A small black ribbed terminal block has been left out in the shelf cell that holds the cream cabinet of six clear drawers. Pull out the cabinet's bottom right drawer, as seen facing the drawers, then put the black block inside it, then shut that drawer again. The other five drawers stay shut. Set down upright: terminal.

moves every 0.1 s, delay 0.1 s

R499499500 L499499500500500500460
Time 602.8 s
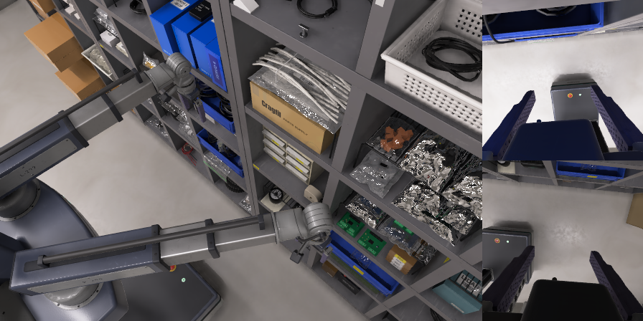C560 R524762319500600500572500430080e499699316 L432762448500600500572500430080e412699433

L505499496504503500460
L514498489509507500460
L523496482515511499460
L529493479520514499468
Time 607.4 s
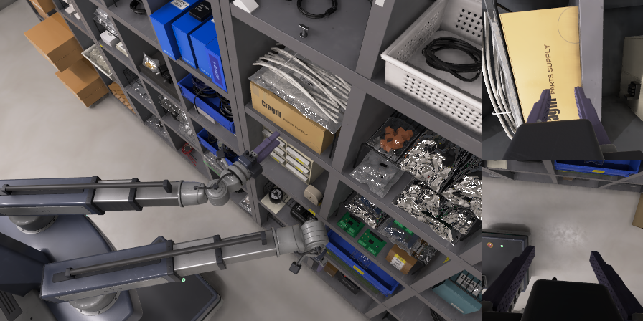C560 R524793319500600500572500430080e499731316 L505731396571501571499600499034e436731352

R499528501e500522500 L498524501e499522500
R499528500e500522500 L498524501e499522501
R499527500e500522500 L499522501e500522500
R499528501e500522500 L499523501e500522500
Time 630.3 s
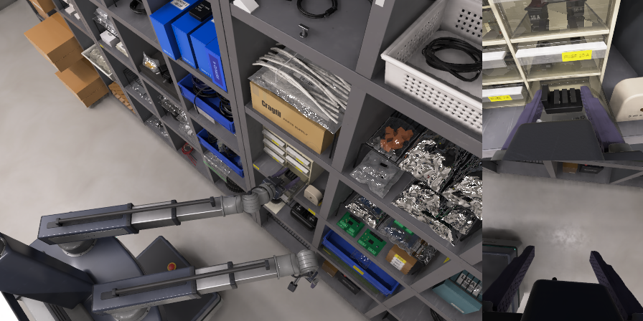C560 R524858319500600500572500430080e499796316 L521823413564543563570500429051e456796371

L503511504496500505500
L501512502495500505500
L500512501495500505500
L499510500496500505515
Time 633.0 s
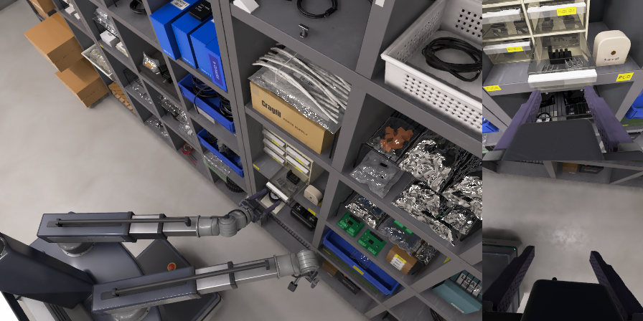C560 R524858319500600500572500430080e499796316 L499825390563547562570500429062e434796352

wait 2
L505499507
L511499512
L517499516
L519499519
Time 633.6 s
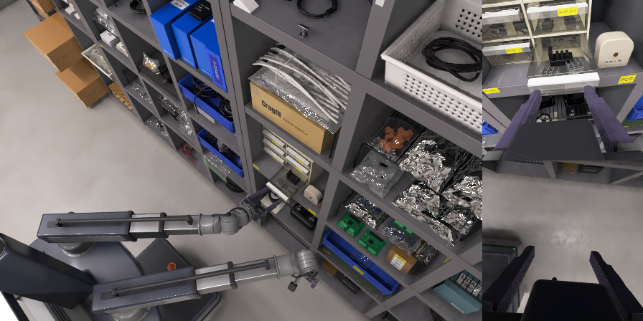C560 R524858319500600500572500430080e499796316 L502825394563547562570500429062e438796356

L523499523
L526499525
L527498525
L525498524
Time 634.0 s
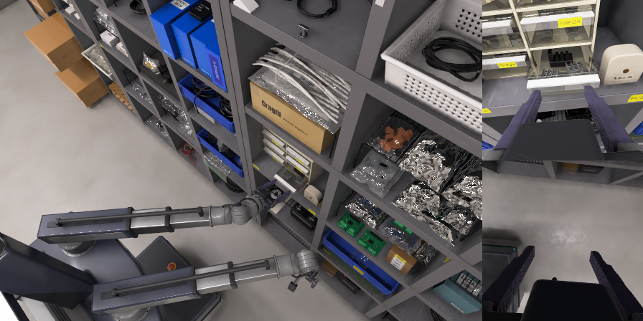C560 R524858319500600500572500430080e499796316 L512825404563547562570500429062e449796364

L519498519
L513499514
L510499510
L508498508
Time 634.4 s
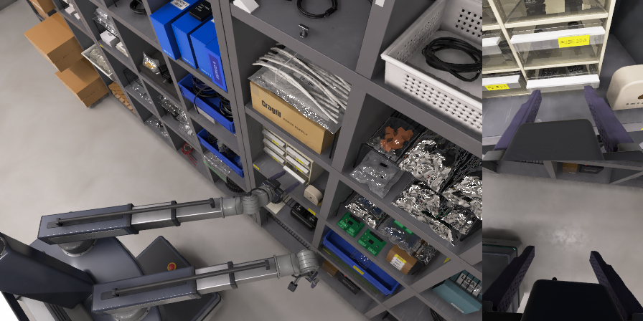C560 R524858319500600500572500430080e499796316 L520825411563547562570500429062e456796370

L504498505
hold
hold
L491499493500501500518
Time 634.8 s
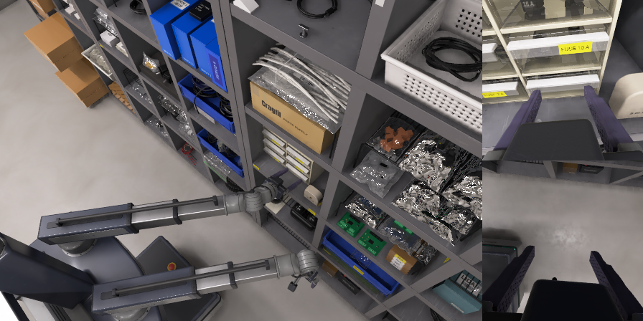C560 R524858319500600500572500430080e499796316 L521825413563547562570500429062e457796371

L481499484
R499498500 L472498476
L470498474
L474499477
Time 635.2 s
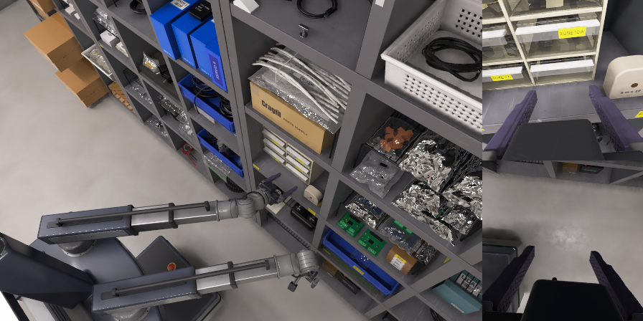C560 R524858319500600500572500430080e499796316 L510825402563547562570500428080e447796363

L480499484
L489499491
hold
hold
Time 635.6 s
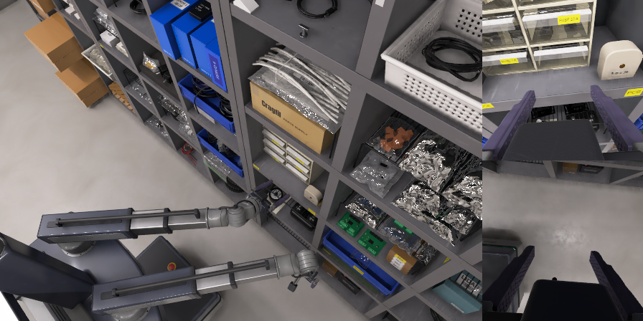C560 R524858319500600500572500430080e499796316 L507825398563547562570500428080e442796359

hold
hold
hold
hold
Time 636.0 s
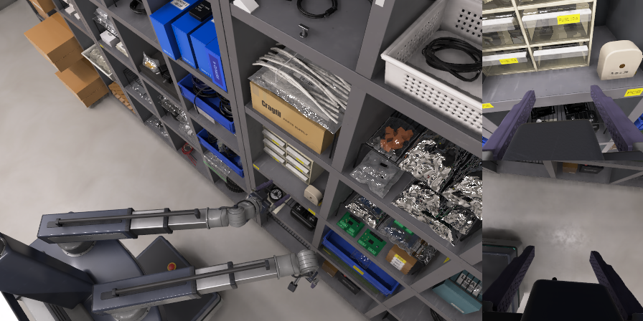C560 R524858319500600500572500430080e499796316 L507825398563547562570500428080e442796359

hold
hold
hold
hold
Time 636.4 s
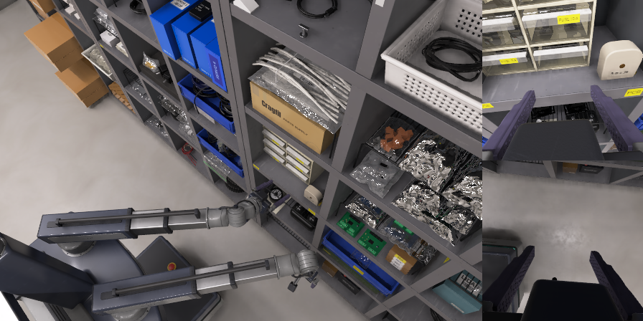C560 R524858319500600500572500430080e499796316 L507825398563547562570500428080e442796359

done
